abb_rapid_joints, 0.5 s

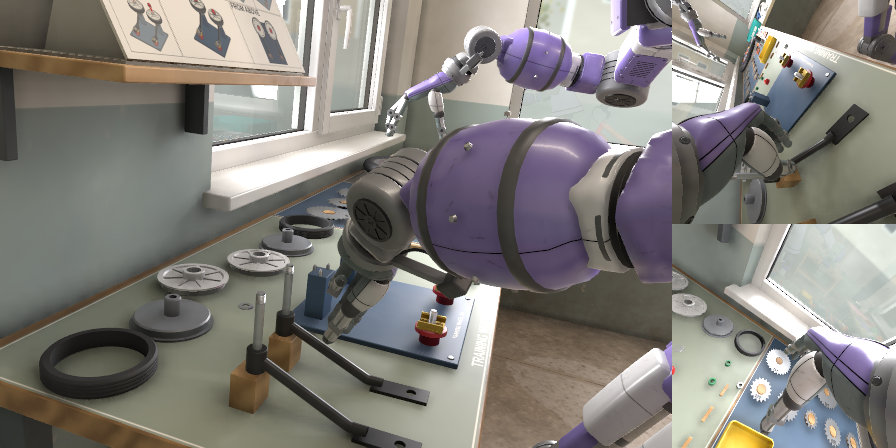R joints 9 67 14 114 58 -64 19, 439 -410 234, 0 0 -100, 100 0 0, 96, tips 15 -12 123, 21 106 124, 4 106 125, -13 107 122. L joints 20 57 -30 110 75 -41 -78, 388 210 67, 42 1 -91, -3 100 0, 21, tips 15 -29 125, 24 -65 126, 6 -65 125, -10 -40 66. Torso joints 472. Base. Camera 231 756 349, 29 -92 -27, -94 -33 10
T_ROB_R: MoveAbsJ [8.6,67.0,14.1,114.2,58.3,-64.3,18.8], vmax, fine, tool0;
T_ROB_R: g_MoveTo 96.0;
T_ROB_R: Set_thumb [14.9,-12.0,123.1];
T_ROB_R: Set_index [21.1,105.6,124.2];
T_ROB_R: Set_middle [3.9,106.3,125.3];
T_ROB_R: Set_ring [-12.5,106.7,121.6];
T_ROB_L: MoveAbsJ [20.4,57.4,-29.5,110.3,75.4,-40.7,-78.2], vmax, fine, tool0;
T_ROB_L: g_MoveTo 21.2;
T_ROB_L: Set_thumb [15.0,-29.0,124.7];
T_ROB_L: Set_index [23.8,-65.3,125.6];
T_ROB_L: Set_middle [6.2,-65.2,125.2];
T_ROB_L: Set_ring [-9.8,-40.3,65.8];
Set_torso [471.7];
Set_base [0.0,0.0,0.0];

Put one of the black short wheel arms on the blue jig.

T_ROB_L: MoveAbsJ [21.4,55.7,-30.2,108.3,74.7,-40.7,-78.4], vmax, fine, tool0;
T_ROB_L: g_MoveTo 27.1;
T_ROB_L: Set_thumb [15.1,-26.0,124.5];
T_ROB_L: Set_index [23.8,-68.2,125.7];
T_ROB_L: Set_middle [6.2,-67.7,125.0];
T_ROB_L: Set_ring [-9.9,-40.7,65.7];
Set_base [-0.3,-0.2,0.0];
